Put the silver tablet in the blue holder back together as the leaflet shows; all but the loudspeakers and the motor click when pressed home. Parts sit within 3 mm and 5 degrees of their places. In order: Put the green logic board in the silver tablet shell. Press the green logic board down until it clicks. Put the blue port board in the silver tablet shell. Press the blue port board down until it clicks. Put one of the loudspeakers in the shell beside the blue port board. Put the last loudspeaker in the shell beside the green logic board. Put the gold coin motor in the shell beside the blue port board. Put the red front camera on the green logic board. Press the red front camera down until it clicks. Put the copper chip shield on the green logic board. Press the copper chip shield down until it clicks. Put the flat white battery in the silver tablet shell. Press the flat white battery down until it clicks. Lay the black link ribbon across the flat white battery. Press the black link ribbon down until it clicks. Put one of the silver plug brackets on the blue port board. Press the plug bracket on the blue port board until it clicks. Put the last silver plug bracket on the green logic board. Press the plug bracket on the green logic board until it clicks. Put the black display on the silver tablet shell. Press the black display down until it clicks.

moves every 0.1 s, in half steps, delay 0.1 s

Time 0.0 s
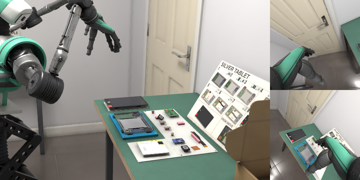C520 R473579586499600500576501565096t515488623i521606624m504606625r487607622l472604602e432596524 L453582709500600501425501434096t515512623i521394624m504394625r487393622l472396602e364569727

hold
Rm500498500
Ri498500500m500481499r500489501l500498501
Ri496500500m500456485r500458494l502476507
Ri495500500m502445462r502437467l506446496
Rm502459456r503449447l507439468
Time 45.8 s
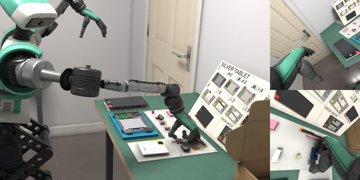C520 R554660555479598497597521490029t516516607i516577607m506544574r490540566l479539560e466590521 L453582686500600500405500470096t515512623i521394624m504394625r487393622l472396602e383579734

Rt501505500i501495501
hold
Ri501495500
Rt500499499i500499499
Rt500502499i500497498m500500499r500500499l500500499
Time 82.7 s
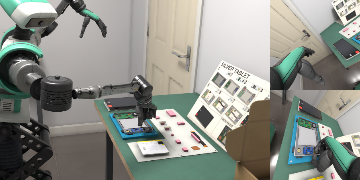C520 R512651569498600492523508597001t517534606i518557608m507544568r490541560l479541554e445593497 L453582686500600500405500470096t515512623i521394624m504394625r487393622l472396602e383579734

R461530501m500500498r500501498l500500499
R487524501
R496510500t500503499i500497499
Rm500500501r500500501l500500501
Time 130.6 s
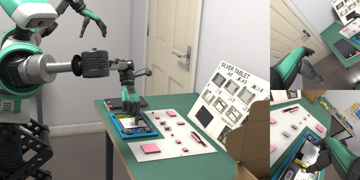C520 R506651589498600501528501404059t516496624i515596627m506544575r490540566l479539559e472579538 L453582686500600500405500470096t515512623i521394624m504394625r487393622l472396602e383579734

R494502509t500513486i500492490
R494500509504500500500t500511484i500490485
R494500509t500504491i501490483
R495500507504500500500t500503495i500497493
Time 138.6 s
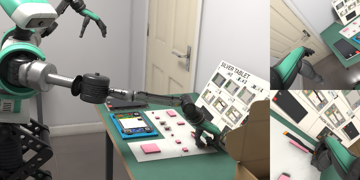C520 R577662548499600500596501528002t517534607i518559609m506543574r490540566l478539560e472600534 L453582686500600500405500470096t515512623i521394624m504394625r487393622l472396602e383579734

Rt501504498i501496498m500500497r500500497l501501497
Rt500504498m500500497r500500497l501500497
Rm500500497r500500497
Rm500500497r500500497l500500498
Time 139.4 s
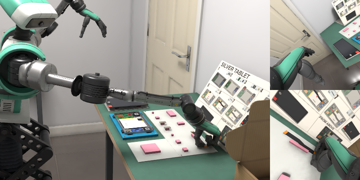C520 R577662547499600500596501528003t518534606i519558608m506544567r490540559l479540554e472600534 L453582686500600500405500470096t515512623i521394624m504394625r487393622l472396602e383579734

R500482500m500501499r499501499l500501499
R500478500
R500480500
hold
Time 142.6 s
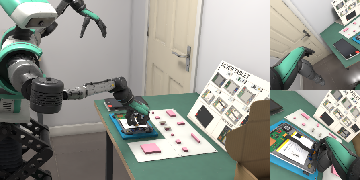C520 R511654573495600506596503528003t518534606i519558608m506544565r490542558l478541552e441592494 L453582685500600500405500470096t515512623i521394624m504394625r487393622l472396602e383579734

R500504500502500501500
R502510501
R502516501502500501500
R499518502502500501500
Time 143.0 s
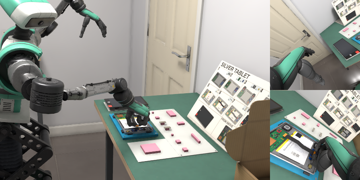C520 R511655573494600507596504528003t518534606i519558608m506544565r490542558l478541552e441593494 L453582686500600500405500470096t515512623i521394624m504394625r487393622l472396602e383579734

R499516502
R500510500
R500504500
hold
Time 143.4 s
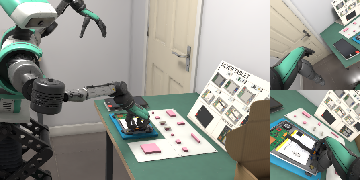C520 R511658574494599508596504528003t518534606i519558608m506544565r490542558l478541552e441593495 L453582686500600500405500470096t515512623i521394624m504394625r487393622l472396602e383579734

R500500500
hold
Rt500503499i500497499r500501499
Rt500501500i500499500r500501500
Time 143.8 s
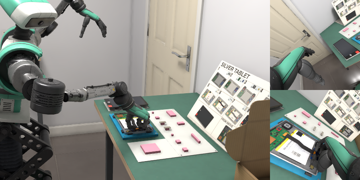C520 R511658574494599508596504528003t518534606i519558608m506544565r490542558l478541552e441593495 L453582686500600500405500470096t515512623i521394624m504394625r487393622l472396602e383579734

Rt500499500i500501500r500499500
Rt500498500i500502500r500499500
Rt500497500i500503500
Rt500499500i500503500m500499504r500500502l500499502
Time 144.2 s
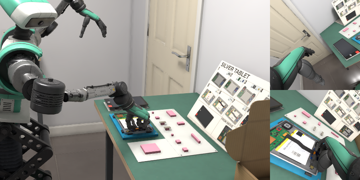C520 R511658574494599508596504528005t517532606i518560608m506544565r490541558l478541552e441593495 L453582686500600500405500470096t515512623i521394624m504394625r487393622l472396602e383579734

Rm500500506r500498503
R496492505m500500506r500499506l500499505
R491486511497500501500i499500500m500500505
R483488526493500501500
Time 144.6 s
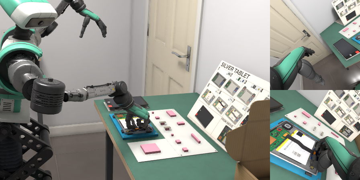C520 R510658574494599508596504528007t518532606i518562608m506544571r490540562l478540556e441593495 L453582685500600500405500470096t515512623i521394624m504394625r487393622l472396602e383579734

R475496542490498504500m500500502r500500502l500500502e534490522
R471500551489498506500r500500502e544482531
R472498549490500504500m500500501e541486532
R476498538490500503500l501500501e534490529
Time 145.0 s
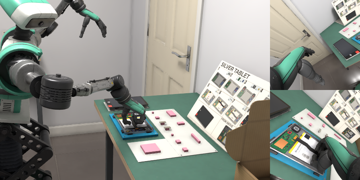C520 R505657582491600501596508528006t518532606i518562608m506544573r490540565l478540559e447591499 L453582686500600500405500470096t515512623i521394624m504394625r487393622l472396602e383579734

R481498525492500503500
R490498513
Rl500499500
hold
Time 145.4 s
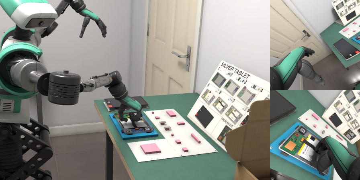C520 R502656587489599497596511527006t518532606i518562608m506543574r490540566l479540559e452589503 L453582686500600500405500470096t515512623i521394624m504394625r487393622l472396602e383579734

hold
R501502498
R501504498502500501500
R500510500
R500512500
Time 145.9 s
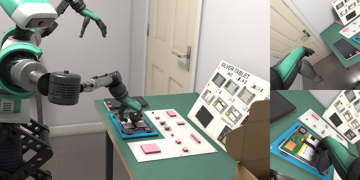C520 R502657587489599497595511528006t518532606i518562608m506543574r490540566l478539559e452590503 L453582686500600500405500470096t515512623i521394624m504394625r487393622l472396602e383579734

R500512500
R498512499i500501501
hold
Ri499502502
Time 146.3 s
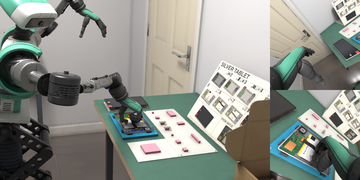C520 R503658587490599498596510528005t518532606i518561606m506543574r490540566l478539559e452590503 L452582686500600500405500470096t515512623i521394624m504394625r487393622l472396602e383579734

Ri499503503
R496510499
hold
R496514499i499504503
R496518499i499504504
R496518499
Ri499505505
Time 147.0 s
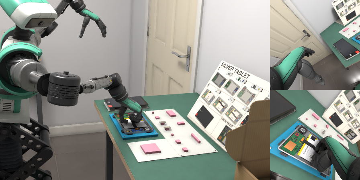C520 R503658587490600498596510528006t518532606i518561606m506544574r490540566l478539559e452590503 L452582686500600500405500470096t515512623i521394624m504394625r487393622l472396602e383579734

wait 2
R496502499t500494501i498512505
R503484499t499492501i497516505
R528468494498498499500i497517503
R557458493t500497499
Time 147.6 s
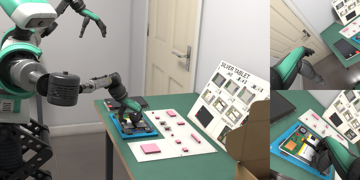C520 R503657587490599498596510528015t517527607i517569610m506544574r490540566l478539559e452590503 L452582686500600500405500470096t515512623i521394624m504394625r487393622l472396602e383579734

R578468488502500494500t500499499i501497497
R591484487503500493500i501493497
R599498484501500492500i501493498e521492522
R602500487501498492500
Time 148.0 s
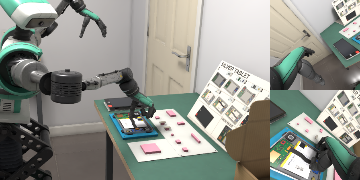C520 R517651584493600499596507528020t517524606i516573608m506544574r490540566l478539559e454589505 L452582686500600500405500470096t515512623i521394624m504394625r487393622l472396602e383579734

R600500487503500493500
R591504487503500493500
R569508489
R542516493500500496500
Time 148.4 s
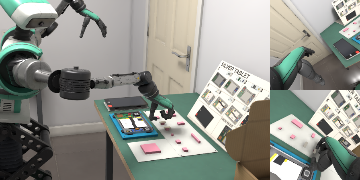C520 R537651582497600500596503529019t517524606i517570608m506544574r490540566l478539559e460588511 L453582686500600500405500470096t515512623i521394624m504394625r487393622l472396602e383579734

R519512497
hold
R500500500501500498500
hold
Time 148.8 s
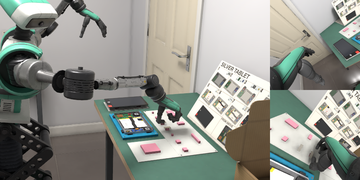C520 R543653581499600500596501529019t517524606i517570608m506544574r490540566l478539559e462589514 L453582686500600500405500470096t515512623i521394624m504394625r487393622l472396602e383579734

R498500499
hold
R498506499
R498512499
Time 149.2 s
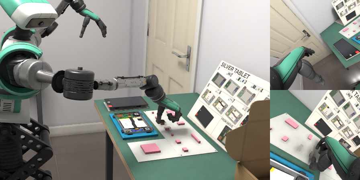C520 R543654581499600500596501529019t517524606i517570608m506544574r490540566l478539559e462589513 L453582686500600500405500470096t515512623i521394624m504394625r487393622l472396602e383579734

R498522499500502500500
R500524500
R500522500
R500516500
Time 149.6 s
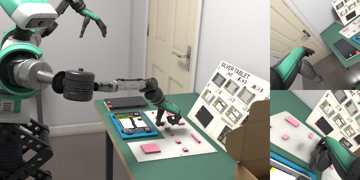C520 R543657581499600500596501528019t517524606i517570608m506544574r490540566l478539559e462591514 L453582686500600500405500470096t515512623i521394624m504394625r487393622l472396602e383579734

hold
hold
hold
Rt500502500i500495500
hold
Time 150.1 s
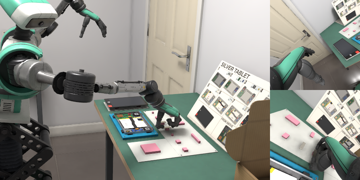C520 R543659581499600500596501528019t517524606i517570608m506544574r490540566l478539559e462591514 L453582686500600500405500470096t515512623i521394624m504394625r487393622l472396602e383579734

Rt501502500i501495500
Rt501503500i501495500
Ri501495500
Rt500500499i500499499
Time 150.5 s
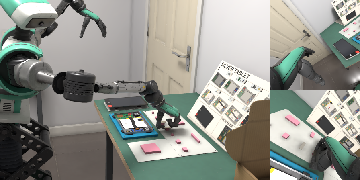C520 R543659581499600500596501528013t517526607i518565608m506544574r490540566l478539559e462591514 L453582686500600500405500470096t515512623i521394624m504394625r487393622l472396602e383579734

Rt499502499i500497498m500500498r500501498l501501499
Rm500500497r500500497l501501497
Rt500504499i501495499m500500497r500500497
Ri501495498m500500497r500500497l500500498
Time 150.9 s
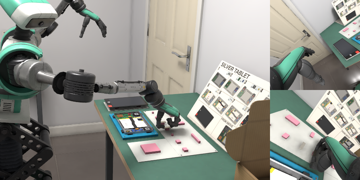C520 R543659581499600500596501528013t517526607i517565608m507544572r490540564l479540557e462591514 L453582686500600500405500470096t515512623i521394624m504394625r487393622l472396602e383579734

Rm500500497r500500497l500500498
Rm500500497r500500497l500500498
hold
R498492499m500500497r500501498l500501498e500490500
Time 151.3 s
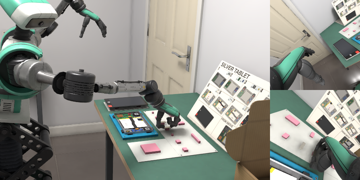C520 R543659581499600500596501528013t517527607i518565608m507544568r490540560l479540555e462591514 L453582686500600500405500470096t515512623i521394624m504394625r487393622l472396602e383579734

R498476499
R480462496
R447460487m500501498r500501498l500501499
R418470480
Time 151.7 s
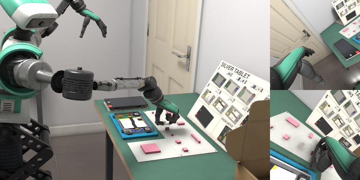C520 R541655581499600500596501528013t517527607i518565608m507544566r490541559l478541553e461589513 L453582686500600500405500470096t515512623i521394624m504394625r487393622l472396602e383579734

R402484476
R398498476
R397504478
R415512481
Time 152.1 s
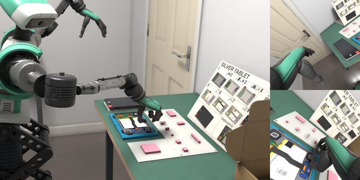C520 R521651576500600500596500528014t517527607i518565608m507545564r490542557l478542552e450590501 L453582685500600500405500470096t515512623i521394624m504394625r487393622l472396602e383579734

R444522488
R474524494
R492514499
R498506499
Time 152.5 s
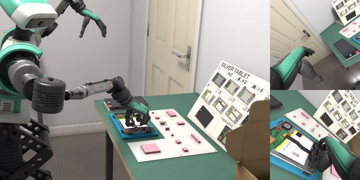C520 R511655574500600500596500528014t517527607i518565608m507545564r490542557l478542552e442593495 L453582685500600500405500470096t515512623i521394624m504394625r487393622l472396602e383579734

hold
hold
R500502500499496502500
R502506501499494502500
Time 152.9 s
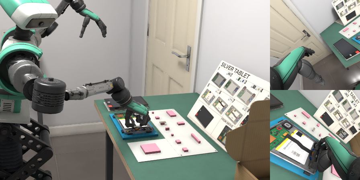C520 R510656574499600500596501528014t517527607i518565608m507545564r490542557l478542552e442593495 L453582686500600500405500470096t515512623i521394624m504394625r487393622l472396602e384579734

R502508501499494502500
R500510500499494502500
R500510500
R500508500
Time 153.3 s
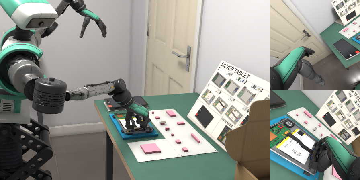C520 R511657574498600499595502533014t517527607i518565608m507545564r490542557l478542552e442593495 L453582686500600500405500470096t515512623i521394624m504394625r487393622l472396602e384579734

R500504500
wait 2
Rt500502499i500498500
Rt500500501i500499500
Rt500499500i500501500
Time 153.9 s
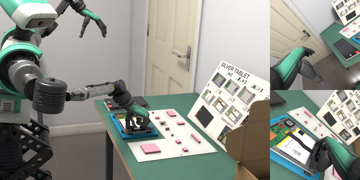C520 R511658574498600500594502533014t517527607i518565608m507545564r490542557l478542552e443593496 L453582686500600500405500470096t515512623i521394624m504394625r487393622l472396602e384579734

Rt500498500i500502500
Rt500497500i500503500
Ri500503500
Rt500500499m500499504r500499503l501498502
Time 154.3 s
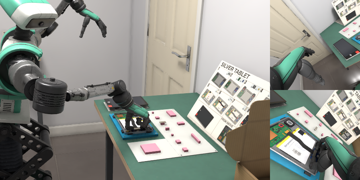C520 R511658574498600499594502533016t517525607i518567608m507545564r490542557l478542552e443593496 L453582686500600500405500470096t515512623i521394624m504394625r487393622l472396602e384579734

hold
R500496500l500499502
R498488499m500500504r500500503l500500503
R488486493499500504500m500500505r500500504l500500504
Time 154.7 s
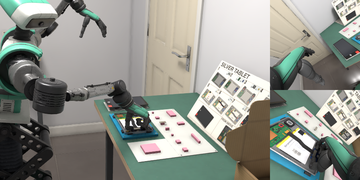C520 R511658574498600499594502533017t517524607i518569608m507544568r490541560l479540554e443593495 L453582686500600500405500470096t515512623i521394624m504394625r487393622l472396602e384579734

R476490486496500511500i499500500r500500504
R470494484495500513500m500500503l501499502
R475496488496498511500r500500502l500500501
R485498494l500500501
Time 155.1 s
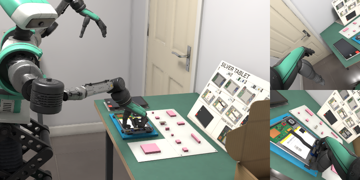C520 R507656572493600498594507533017t517525606i517569608m507544573r490541564l478540558e440593494 L453582686500600500405500470096t515512623i521394624m504394625r487393622l472396602e384579734

R494498498499500504500l500500501
Rm500500501
hold
hold
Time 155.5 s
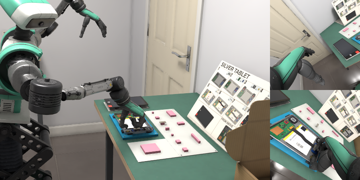C520 R505656570489599496594511533017t517525606i517569608m507544574r490541566l478539559e440593494 L453582686500600500405500470096t515512623i521394624m504394625r487393622l472396602e384579734

R500502500
R500506500501502498500
R500512500
R498516499
R498518499
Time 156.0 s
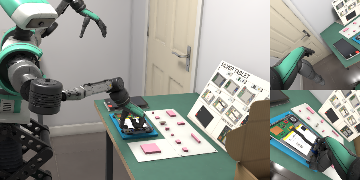C520 R505657571490599496594511532017t517525606i517569608m507544574r490541566l479539559e440593494 L453582686500600500405500470096t515512623i521394624m504394625r487393622l472396602e384579734

R498522499i500501501
R496524499
R496524499i499503503
Ri499504504
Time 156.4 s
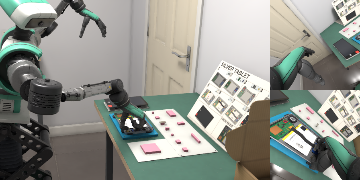C520 R505658571492600497594509532016t517525606i518567605m507544574r490541566l479539559e440593494 L452582686500600500405500470096t515512623i521394624m504394625r487393622l472396602e383579734

Ri499505505
Ri499505506
Ri498506507
hold
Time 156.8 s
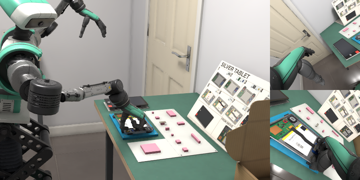C520 R505658571492600498594508532016t517525606i518566604m507544574r490541566l479539559e440594494 L452582686500600500405500470096t515512623i521394624m504394625r487393622l472396602e383579734

R494524498i498507507
R494528498i498508507
R494532498
Ri498509507e509494504
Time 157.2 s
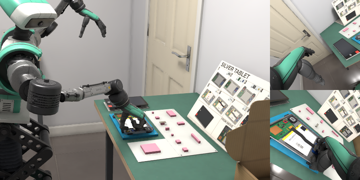C520 R505658571493600498594507532016t517525606i518566606m507544574r490541566l479539559e439594494 L452582686500600500405500470096t515512623i521394624m504394625r487393622l472396602e383579734

Ri498510508
Ri498510508
Ri498511508
R495524496t499499500i497513508
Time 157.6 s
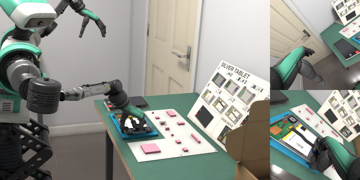C520 R505658571494600498594507532016t517525606i518566606m507544574r490541566l479539559e439593494 L452582686500600500405500470096t515512623i521394624m504394625r487393622l472396602e383579734

R497510497
R506490502i498513507
R526468517498500506500i498513505
R550458535500500500500
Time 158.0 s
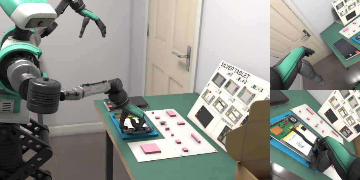C520 R505657571492600497594509532019t517524606i516570610m507544574r490541566l479539559e440593494 L452582686500600500405500470096t515512623i521394624m504394625r487393622l472396602e383579734

R570468550500502496500i500498498
R580486558500502494500i501491495
R586498560503502493500i502491495
R586500560503502493500i501494497e564488567
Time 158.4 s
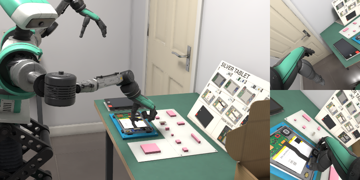C520 R518651580493600497595507531022t516523606i516576611m507544575r490541566l479539559e451589502 L453582686500600501405500470096t515512623i521394624m504394625r487393622l472396602e384579734

R584502560503502493500e560488571
R574504551503502493500
R552512536503502493500
R530516521
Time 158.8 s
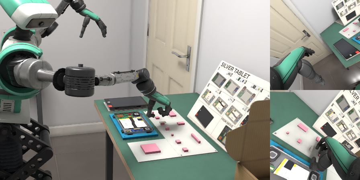C520 R535651591497600499595503530018t516524606i517570608m507544575r490541566l479539559e463587516 L453582686500600501405500470096t515512623i521394624m504394625r487393622l472396602e384579734

R512510507
hold
hold
hold
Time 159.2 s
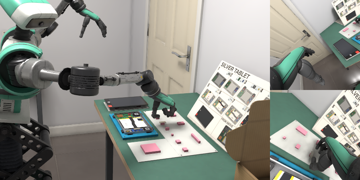C520 R539653594499600500595501530018t516524606i517570608m507544575r490541566l479539559e466588520 L453582685500600500405500470096t515512623i521394624m504394625r487393622l472396602e383579734

R500508500
R501514498498502499500
R501522498
R501526498
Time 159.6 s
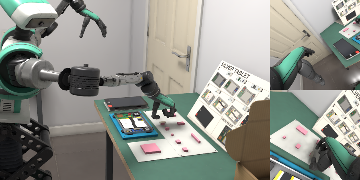C520 R539654594499600500595501530018t516524606i517570608m507544575r490541566l479539559e466589520 L453582686500600500405500470096t515512623i521394624m504394625r487393622l472396602e383579734

R501524498
R498518499
hold
hold
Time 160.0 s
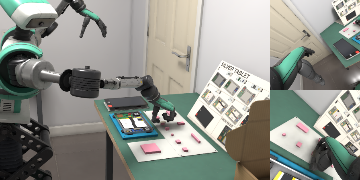C520 R539659594500600499596501529018t516524606i517570608m507544575r490541566l479539559e466590520 L453582686500600500405500470096t515512623i521394624m504394625r487393622l472396602e383579734

hold
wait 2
Rt501503500i501495500
hold
Ri501495500
